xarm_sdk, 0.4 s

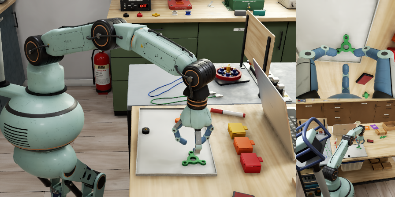R -190 -678 941, -1 0 -100, -4 -100 0, 45, tips 0 -31 133, 26 15 133, -26 15 132. Base. Camera -1088 -925 1621, 80 36 -48, 41 -91 0
arm.set_servo_cartesian([-189.7, -678.3, 941.3, -179.9, 0.4, -2.3])
arm.set_gripper_position(271)
arm.move_thumb(0.0, -31.1, 133.0)
arm.move_index(26.3, 15.2, 132.7)
arm.move_middle(-26.5, 15.3, 132.3)
base.move(0.0, 0.0, 0.0)

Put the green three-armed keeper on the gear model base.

arm.set_servo_cartesian([-188.6, -679.0, 914.4, -180.0, 0.4, -2.2])
arm.set_gripper_position(273)
arm.move_thumb(0.0, -31.0, 133.0)
arm.move_index(26.7, 15.6, 133.4)
arm.move_middle(-26.2, 15.8, 132.3)
